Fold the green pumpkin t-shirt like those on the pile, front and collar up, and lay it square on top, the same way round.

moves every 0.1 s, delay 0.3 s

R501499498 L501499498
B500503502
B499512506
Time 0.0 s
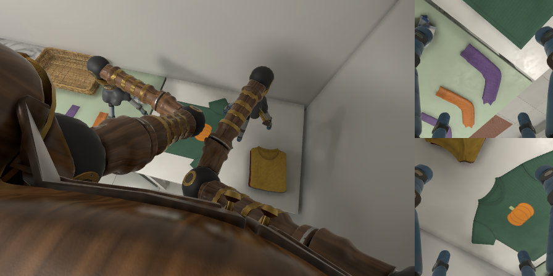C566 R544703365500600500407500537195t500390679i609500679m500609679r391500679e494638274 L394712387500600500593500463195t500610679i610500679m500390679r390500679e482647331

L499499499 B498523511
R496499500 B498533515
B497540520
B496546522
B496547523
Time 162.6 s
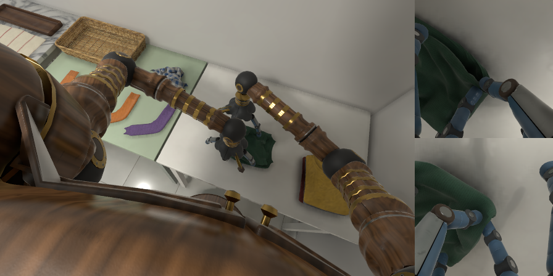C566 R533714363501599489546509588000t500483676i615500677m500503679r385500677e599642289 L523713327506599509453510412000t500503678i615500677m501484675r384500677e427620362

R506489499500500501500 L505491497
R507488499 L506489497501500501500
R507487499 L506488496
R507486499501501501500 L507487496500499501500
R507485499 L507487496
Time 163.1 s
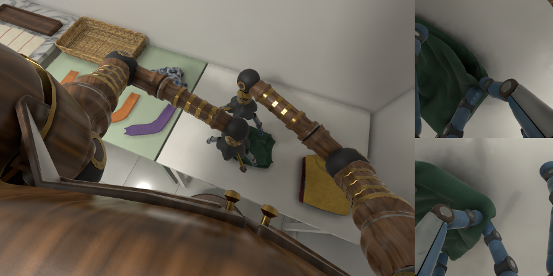C566 R535710363500599489546509588000t500483676i616500677m500503679r385500677e601641290 L525710326506600508453510412000t500503678i615500677m501484675r384500677e429619363

R508485498 L507486495500500501500
R509484498 L508485495
R509483498501500501500e510494500 L509484495500500502500e515494505
R509482498501500502500 L509484496500500502500
R511482497501500503500 L509483495501500503500
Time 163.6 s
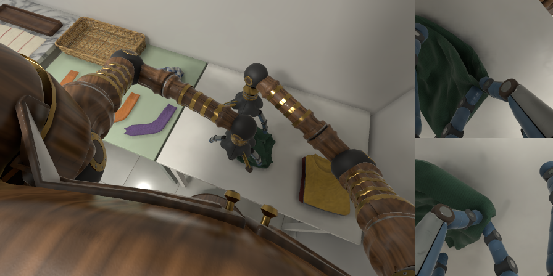C566 R539703363499600491547509588000t500483676i616500677m500503679r385500677e604640288 L528703325504600509454510412000t500503678i615500677m501484675r384500677e433619364

R511482497501500504500e515492497 L510483495501500504500
R511481497501500504500e521486499 L511483495501501504500
R512481496501500504500e520487498 L511483495501500504500
R512481496501501505500e516493494 L511482495501500504500
R513480496501501505500e517491494 L512481495501500504500
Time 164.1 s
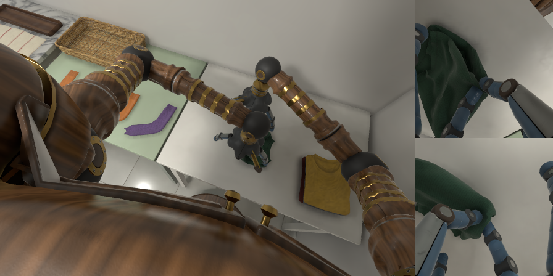C566 R544693362494600493547509588000t500483676i616500677m500503679r385500677e611638286 L533694323499600509453508412000t500503678i615500677m501484675r384500677e443616366

R513480495501500505500e520485496 L512481495502500505500e531482506
R512480495501500505500e519487494 L511482495502500505500e534471510
R512480496501500505500 L511482496501501505500e531474507
R512480496501501506500 L510481496501501505500e529475505
R512479496501502506500 L510480496501501505500e532468505
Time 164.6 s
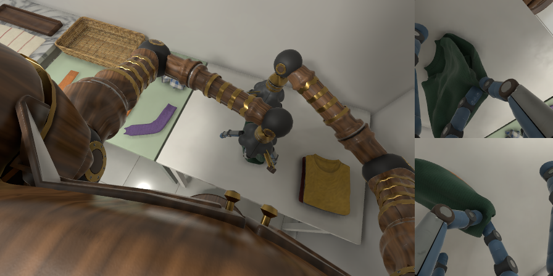C566 R550683360486599495546511588000t500483676i616500677m500503679r385500677e622632282 L539685321491599512453506412000t500503678i615500677m501484675r384500677e458612368

R511479496502502506500 L510480496502501506500e535463504
R511480496502502507500 L509480496502502507500e534462502
R511480496502502507500 L509481496502502507500e534461499
R510481496502502507500 L508481496502502507500e532462497
R509481497502502507500 L508481496502502507500e530464495
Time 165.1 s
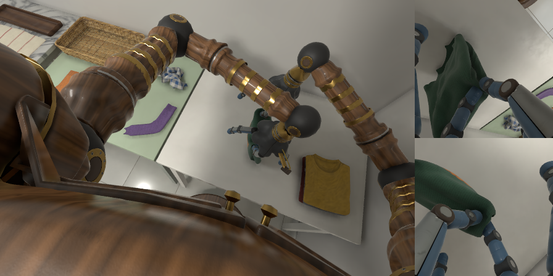C566 R557672359475597499547513587000t500483676i616500677m500503679r385500677e629631275 L544674319482597515450504413000t500503678i615500677m501484675r384500677e476594371

R509482497502502506500 L507481497501502507500e528464493
R509482496502502506500 L506481498501502506500e522472493
R509483496502503505500 L504482498502502506500e519474493
R509484495502505504500e502500494 L503483498502503506500e521471491
R509484495502506504500 L503483498502504505500e518475491
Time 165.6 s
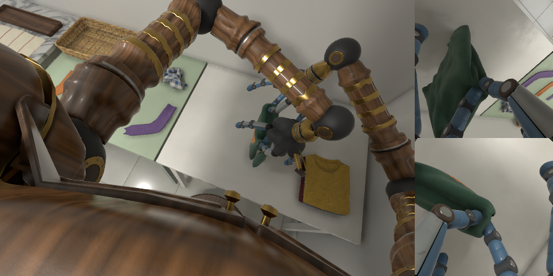C566 R562662357463593504548516586000t500483676i616500677m500503679r385500677e632632267 L549664318470593520447501415000t500503678i615500677m501484675r384500677e493574369

R508485495502506504500 L503484498502506504500e514484492
R508486496501506504500 L502485498502507504500e514480491
R507487496501505503500 L501486499502506503500e515473489
R507488496501505503500 L501486499502505503500e510478492
R507488496502505502500 L501485499501505503500e508486493
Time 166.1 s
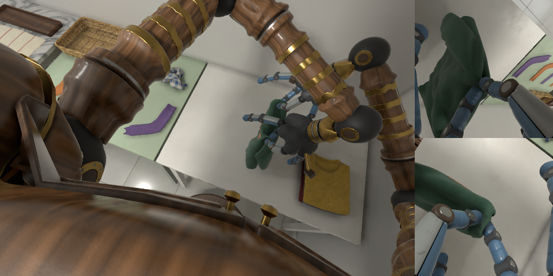C566 R567654355456589510554517583000t500483676i616500677m500503679r385500677e634634260 L551656318463589525442498419000t500503678i615500677m501484675r384500677e503561364

R507489496502504502500 L501487499501505503500e508488493
R505490496501504502500 L500489499501505503500e508484492
R505491496501504502500 L499490499501504503500e508485492
R505491496501503502500 L500490499502504502500e507484492
R504492497501503502500 L500491499501503502500e506487493
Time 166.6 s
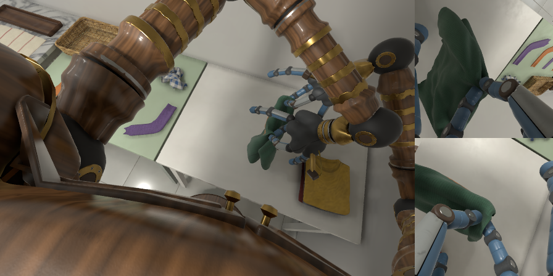C566 R572647354453586518561518577000t500483676i616500677m500503679r385500677e635636255 L552648318461586532433497426000t500503678i615500677m501484675r384500677e509549360

R503494497500503502500 L499493499501503502500e503496497
Le501498499
R499498500
L498499499
hold
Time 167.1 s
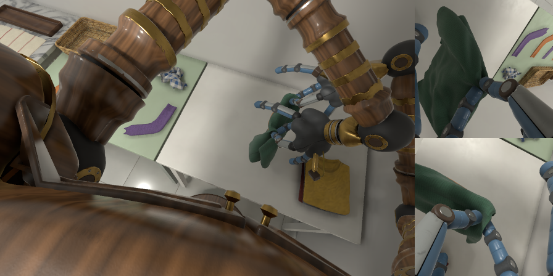C566 R575642352450584522565519573000t500483676i616500677m500503679r385500677e635637251 L553643318459583537427495431000t500503678i615500677m501484675r384500677e512542357

hold
hold
hold
L498499500
R497500500 L497499500
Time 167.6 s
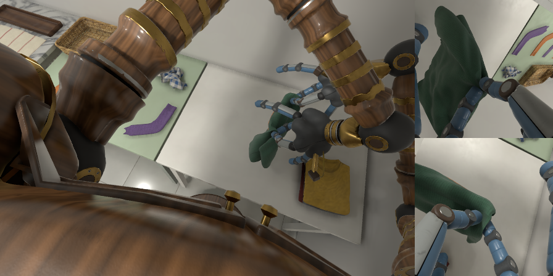C566 R575642352450584522565520573000t500483676i616500677m500503679r385500677e635637251 L553643318459583538427495432000t500503678i615500677m501484675r384500677e512541356

hold
L498499499
hold
hold
hold
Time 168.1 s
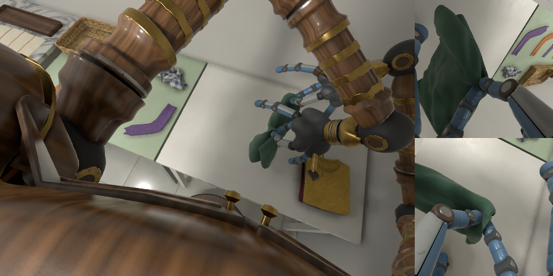C566 R575642353450584522565520573000t500483676i616500677m500503679r385500677e635637251 L553642318459583538427495432000t500503678i615500677m501484675r384500677e512541356

hold
hold
hold
hold
hold
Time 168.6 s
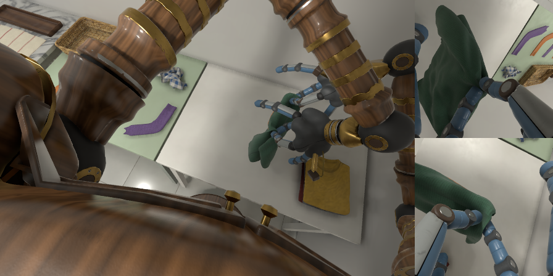C566 R575642353450584522565520573000t500483676i616500677m500503679r385500677e635637251 L553642318459583538427495432000t500503678i615500677m501484675r384500677e512541356

hold
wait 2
R499498500501500500500 L498498499
R499497500 L498498498
R500497500 L497497498
R500496500 L497496497
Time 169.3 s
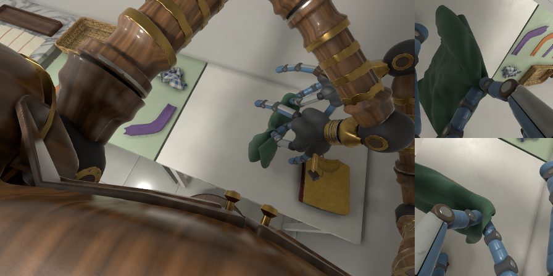C566 R575642353450584522565520573000t500483676i616500677m500503679r385500677e635637251 L553642318459583538427495432000t500503678i615500677m501484675r384500677e512541356

R500496501 L497496497
R500496501 L496496497
R501496501501500499500 L496496497
R501496501 L497497497
R500497501 L497497497499500499500
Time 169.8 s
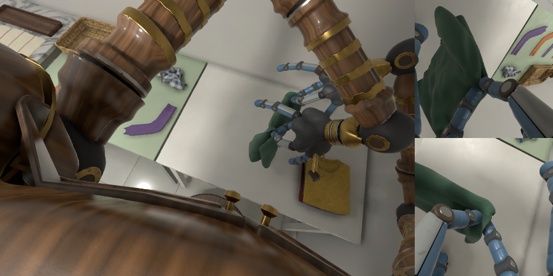C566 R575641353450583523565519573000t500483676i616500677m500503679r385500677e635636252 L552641317459583538427495432000t500503678i615500677m501484675r384500677e512541356

R500497501
L497498498500500500500
hold
hold
hold
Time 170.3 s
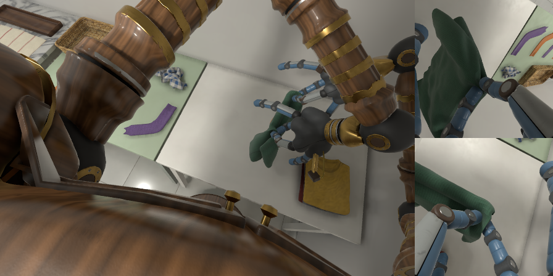C566 R576640354450584523565518573000t500483676i616500677m500503679r385500677e636635252 L551640317460584537427496432000t500503678i615500677m501484675r384500677e511540357

hold
hold
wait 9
R495499502 L495500501
R491499505 L491500504
R489500507500500499500 L489500505499499499500
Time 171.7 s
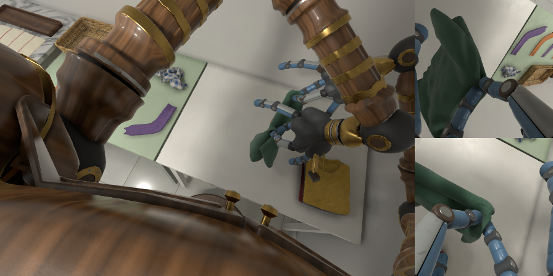C566 R576640354450584523565518573000t500483676i616500677m500503679r385500677e636635252 L551640317460584538427496432000t500503678i615500677m501484675r384500677e511540357

R489500508500499499500 L489500506
R488500508500499499500 L488500506499499499500
R488500508 L488500507
R488500508500500499500 L487500508499499499500
R486500509499499499500 L486501508499498499500e485498509
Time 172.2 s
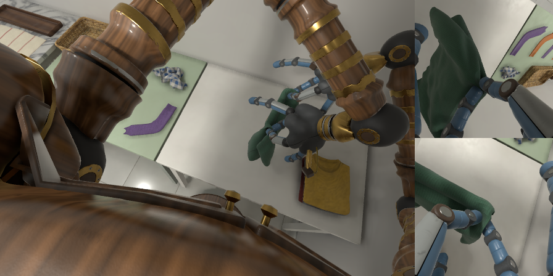C566 R572640357451584522564518574000t500483676i616500677m500503679r385500677e635634256 L548640319461584537427496431000t500503678i615500677m501484675r384500677e507539359

R485501510499499499500 L486502509e486497508
R484501511500499498500 L485502510499499499500e483497509
R484502511500499498500 L485502510499498499500
R483502512 L484502511499498499500
R483502512500499499500e496493517 L484504511499498499500
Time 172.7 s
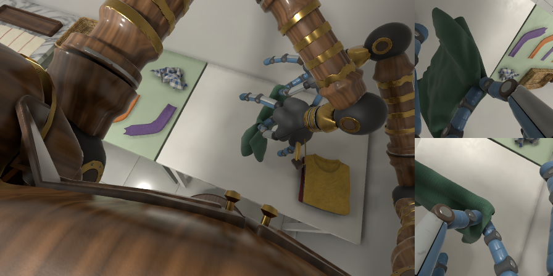C566 R565641361452585520563519575000t500483676i616500677m500503679r385500677e634632263 L542641324461585535429496430000t500503678i615500677m501484675r384500677e500538364

R483502512500499498500e497491518 L484504512499498499500
R483503513500499498500 L484504512499498499500
R482504514499499499500 L483504512499498498500
R482504514499499499500 L483505513499498498500
R481504514500498499500 L483506514499498498500
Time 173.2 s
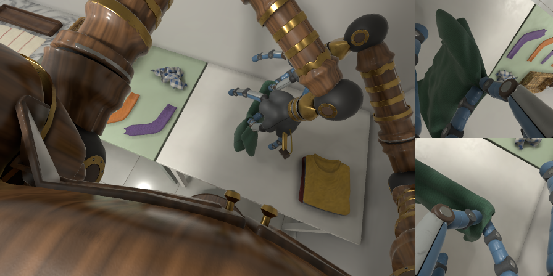C566 R557643368454587518562518576000t500483676i616500677m500503679r385500677e632629272 L534643331462587532431496428000t500503678i615500677m501484675r384500677e490538368

R480505515500498498500 L482507515499497498500e474500509
R479505516500497497500 L481507517499497497500e470498509
R477506517499497497500 L480509518498496497500
R476507519499497497500 L480510518498496497500
R476509519500497497500e485488525 L482512517499496497500
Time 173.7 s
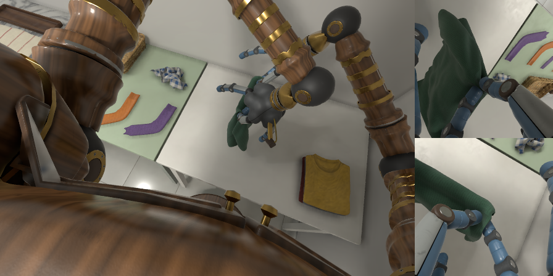C566 R549645375455588514560518578000t500483676i616500677m500503679r385500677e627626282 L527646338464589529434498425000t500503678i615500677m501484675r384500677e478538373

R478509518500497498500 L484513515499496497500
R482511516499497498500 L489514512499496497500
R485512514500497497500 L494514508499497497500
R491513510500497497500 L502517502499498498500e496512503
R498515505500498498500 L508519498499499498500e507514501
